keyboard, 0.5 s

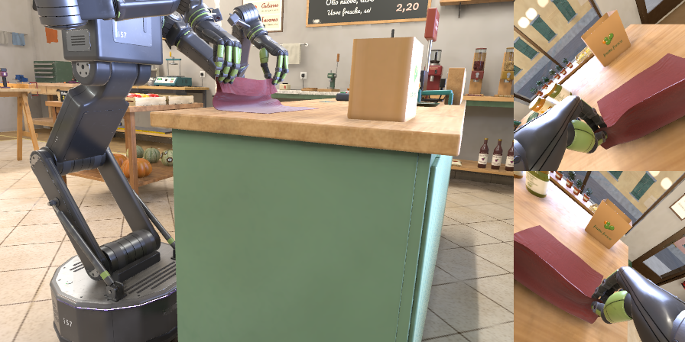R -76 -11 971, 2 100 0, 87 -2 -50, 0, tips 16 40 124, 22 54 125, 4 52 125, -13 47 122, -28 49 110. L 48 -10 1175, 2 100 -1, -87 2 49, 0, tips 15 -39 124, 21 -54 126, 4 -53 124, -13 -48 122, -28 -50 110. Camera 948, 1 23 97, 100 -2 0

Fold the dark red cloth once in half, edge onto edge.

R> a51 r79 w26 k1 q1 l2 L> a53 r82 w26 k1 q1 l1
